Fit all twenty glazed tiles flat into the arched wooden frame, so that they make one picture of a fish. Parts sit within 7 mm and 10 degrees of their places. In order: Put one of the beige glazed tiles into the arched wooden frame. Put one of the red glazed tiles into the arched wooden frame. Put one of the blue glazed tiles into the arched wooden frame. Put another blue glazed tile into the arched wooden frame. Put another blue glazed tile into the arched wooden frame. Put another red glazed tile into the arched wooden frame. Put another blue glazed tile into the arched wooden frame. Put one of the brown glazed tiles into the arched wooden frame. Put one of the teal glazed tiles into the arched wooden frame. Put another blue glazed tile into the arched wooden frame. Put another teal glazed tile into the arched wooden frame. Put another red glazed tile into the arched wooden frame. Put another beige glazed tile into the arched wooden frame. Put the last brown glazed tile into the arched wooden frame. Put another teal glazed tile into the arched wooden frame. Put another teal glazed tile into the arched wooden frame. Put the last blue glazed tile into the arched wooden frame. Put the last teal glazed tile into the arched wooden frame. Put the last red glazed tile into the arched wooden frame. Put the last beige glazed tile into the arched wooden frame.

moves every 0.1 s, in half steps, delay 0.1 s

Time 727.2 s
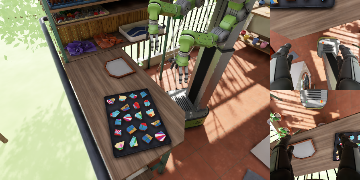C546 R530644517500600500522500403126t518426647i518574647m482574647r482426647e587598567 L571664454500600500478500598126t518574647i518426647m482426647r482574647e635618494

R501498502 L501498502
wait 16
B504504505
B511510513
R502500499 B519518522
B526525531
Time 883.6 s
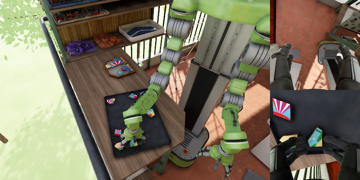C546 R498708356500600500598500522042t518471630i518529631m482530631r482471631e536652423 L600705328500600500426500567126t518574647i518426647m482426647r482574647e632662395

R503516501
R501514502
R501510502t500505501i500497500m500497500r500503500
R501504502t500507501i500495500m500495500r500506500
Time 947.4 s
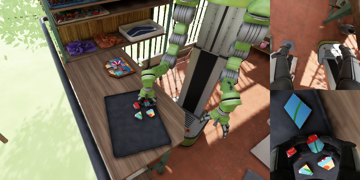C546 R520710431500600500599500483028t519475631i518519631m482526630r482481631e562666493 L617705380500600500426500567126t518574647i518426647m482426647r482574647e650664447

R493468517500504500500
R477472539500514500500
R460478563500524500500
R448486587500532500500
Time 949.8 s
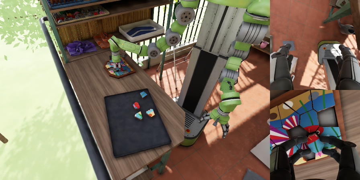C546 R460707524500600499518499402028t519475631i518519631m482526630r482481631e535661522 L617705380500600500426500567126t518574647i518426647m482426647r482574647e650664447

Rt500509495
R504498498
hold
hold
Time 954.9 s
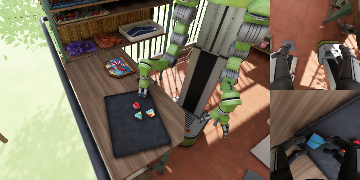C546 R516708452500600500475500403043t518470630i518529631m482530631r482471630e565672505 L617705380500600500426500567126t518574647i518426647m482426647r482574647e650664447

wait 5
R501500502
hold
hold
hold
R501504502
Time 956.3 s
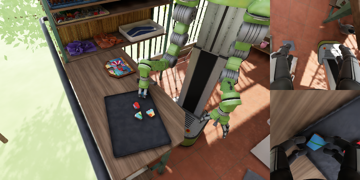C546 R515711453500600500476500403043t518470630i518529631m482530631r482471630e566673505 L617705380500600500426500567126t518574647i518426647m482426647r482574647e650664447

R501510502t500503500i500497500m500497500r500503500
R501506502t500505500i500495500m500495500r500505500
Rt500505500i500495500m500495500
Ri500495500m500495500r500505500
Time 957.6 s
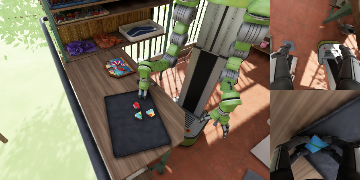C546 R516712453500600500476500403027t518481631i518524630m482524631r482475630e566673506 L617705380500600500426500567126t518574647i518426647m482426647r482574647e650664447

Rt500500499i500494498m500494498r500505499
Rt500504497i500489496m500489496r500510496
Rt500507496i500487494m500487494r500513494
Rt500505498i500491497m500492497r500509497
hold
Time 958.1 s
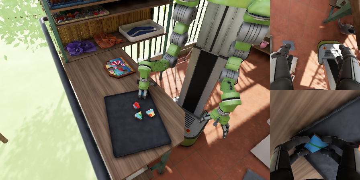C546 R515712453500600500476500403027t519480630i518523631m482522630r482475630e566673506 L617705380500600500426500567126t518574647i518426647m482426647r482574647e650664447

hold
Ri500491496
R501498502
R501490502
R501480502500502500500
R496470506
R490468516
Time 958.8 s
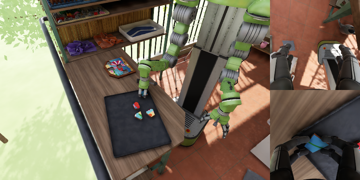C546 R515709453500600500475500403027t519480631i518523630m482522630r482475631e566673505 L617705380500600500426500567126t518574647i518426647m482426647r482574647e650664447

R476472541500504500500
R461478569500506500500
R447486594500508500500
R437492610500510500500t500505497m500492496r500510496
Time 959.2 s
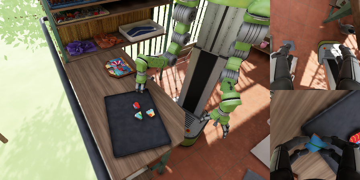C546 R509705463500600500472500404027t519480631i518523630m482522630r482475631e565671507 L617705380500600500426500567126t518574647i518426647m482426647r482574647e650664447

R434496617502512499500t500506497i500489495m500491496r500511495
R435498618503512501500t500507496i500488494m500490495r500513494
R437500619503510501500i500487494m500489495
R440500620501510502500
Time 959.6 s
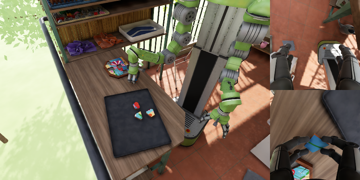C546 R494704489501600500464500407027t519480630i518523630m482521630r482475630e561669514 L617705380500600500426500567126t518574647i518426647m482426647r482574647e650664447

R443500614501510502500
R450502604503510501500
R458506589503508501500
R467508573503506501500
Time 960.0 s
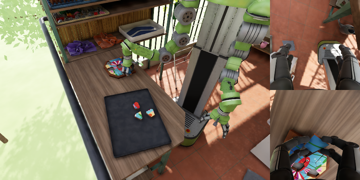C546 R483705510501600500458500409027t519480630i518523630m482521630r482475630e555668518 L617705380500600500426500567126t518574647i518426647m482426647r482574647e650664447

R477508552501504502500
R484508535501504502500
R492506520t500506497i500489495m500491496r500511495
R498504510t500504497i500491496m500493497r500509496
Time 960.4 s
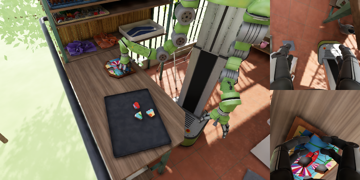C546 R479707518500600500455500411027t519480630i518523630m482521630r482475630e552668520 L617705380500600500426500567126t518574647i518426647m482426647r482574647e650664447

Re506468499
hold
hold
hold
hold
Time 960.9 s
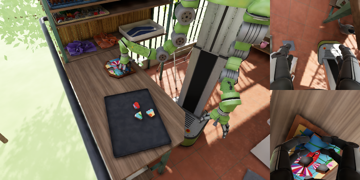C546 R479707518500600500455500411027t519480630i518523630m482521630r482475630e552668520 L617705380500600500426500567126t518574647i518426647m482426647r482574647e650664447

hold
hold
R502498499
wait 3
R502498499500496500500
R501500497500490500500
R500502496500488500500
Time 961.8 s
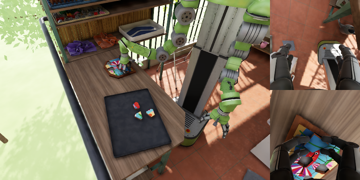C546 R479708518500600500458500409027t519480630i518523630m482521630r482475630e552668520 L617705380500600500426500567126t518574647i518426647m482426647r482574647e650664447

R498500496500488500500
R499502498500492500500
R500504500
R502506499
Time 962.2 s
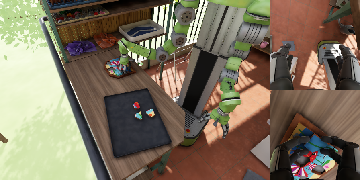C546 R478709517500600500463500407027t519480630i518523630m482521630r482475630e552668520 L617705380500600500426500567126t518574647i518426647m482426647r482574647e650664447

R502506499
R503508501
R501506502
R501504502
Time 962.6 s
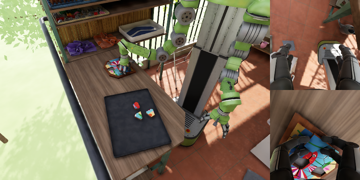C546 R478710517500600500463500407027t519480630i518523630m482521630r482475630e552669520 L617705380500600500426500567126t518574647i518426647m482426647r482574647e650664447

hold
Rt499505498i501490496m501493497r501510496
Ri501489495m501492496r501512495
Rt500507498i501488495m501491496r501513495
Rt500507496i501487494m501490495r501513494
R502500504t500508496r501513494
R500502504i501487495m501490496r501513494
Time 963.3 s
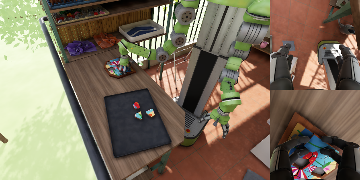C546 R478710517500600500463500407027t519480630i518523630m482521630r482475631e552669520 L617705380500600500426500567126t518574647i518426647m482426647r482574647e650664447

hold
R501502502t500505498i501491497m501494498r501510496
Ri501491496m501494497r501509496
Ri501491496m501493497r501509496
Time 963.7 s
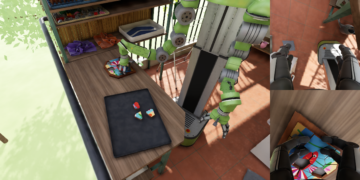C546 R478711518500600500463500407027t519480630i518524630m482521630r482475630e552669520 L617705380500600500426500567126t518574647i518426647m482426647r482574647e650664447

Ri501490496m501493497r501509497
Ri501490496m501493497r501509497
Rt500505497i501489495m501492496r501510496
Rt500506497i501488494m501491496r501512495
Rt500503498i500494497m500495498r500506498
Rt499500500i500499500m500500501r500500501
R502496499498500501500t500499500i500501500m500501500r500499500
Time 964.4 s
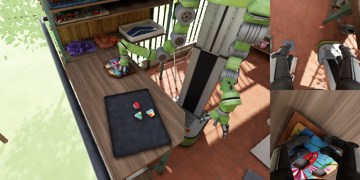C546 R478711518500600500463500407027t519480630i518524630m482521630r482475630e552669520 L617705380500600500426500567126t518574647i518426647m482426647r482574647e650664447

R502490499t500498500i500502500m500502500r500498500
R503482496t500497500i500503500m500503500r500497500
R504478491t500494500i500504500m500506500r500496500
R510478470t500494500i500504500r500496500
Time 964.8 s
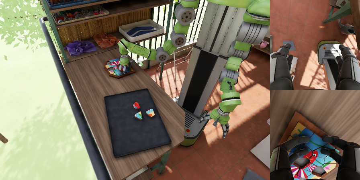C546 R478709517500600500463500407031t519478630i518525631m482523630r482474630e552669520 L617705380500600500426500567126t518574647i518426647m482426647r482574647e650664447

R515480441i500502500m500504500r500498500
R523486408r500501500
R529492384r500501500
R532496374
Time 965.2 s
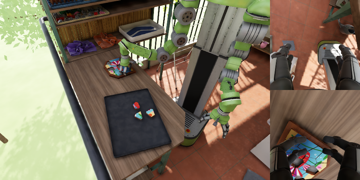C546 R481706506500600500463500407040t519472630i518528631m482528630r482471630e553668517 L617705380500600500426500567126t518574647i518426647m482426647r482574647e650664447

R532498369
R533498367497502499500
R531498367
R532498369
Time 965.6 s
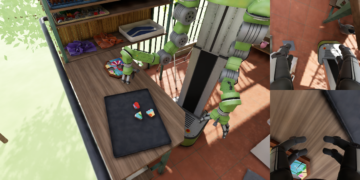C546 R488705476500600500463500407040t519472630i518528631m482528630r482471630e553668507 L617705380500600500426500567126t518574647i518426647m482426647r482574647e650664447

R532498369
R533496367498502501500
R533496367
R531496367
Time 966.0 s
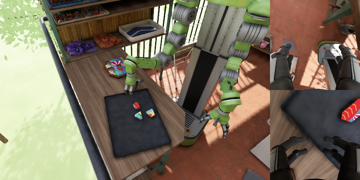C546 R495705449500600501462500408040t519472630i518528631m482528630r482471630e551666495 L617705380500600500426500567126t518574647i518426647m482426647r482574647e650664447

R531498370
R531498375
R528500383497502499500
R524500398
